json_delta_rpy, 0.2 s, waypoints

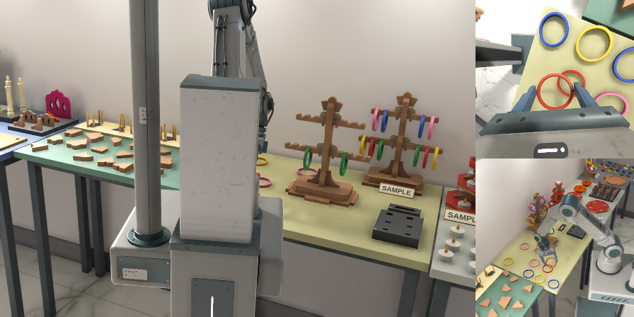R 438 -27 78, -30 10 -95, 94 20 -28, 76. Base. Camera -1018 -86 692, 93 6 -36, 8 -100 4

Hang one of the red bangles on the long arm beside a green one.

{"arm": {"position": {"x": 24.6, "y": -13.6, "z": 7.9}, "rotation": {"roll": -9.4, "pitch": 1.3, "yaw": -1.5}, "grip": 0.65}}
